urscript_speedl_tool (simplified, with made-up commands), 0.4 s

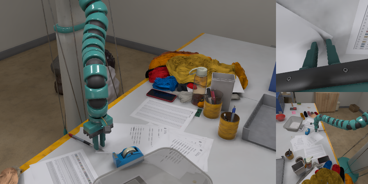R -142 806 970, -1 100 0, -73 0 -68, 20. Camera 1586, 1 50 87, 100 -2 0

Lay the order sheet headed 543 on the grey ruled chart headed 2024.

speedl(in_tool([-0.004, -0.001, -0.019, 0.00, 0.00, 0.00]), a=5)
rq_move(210)
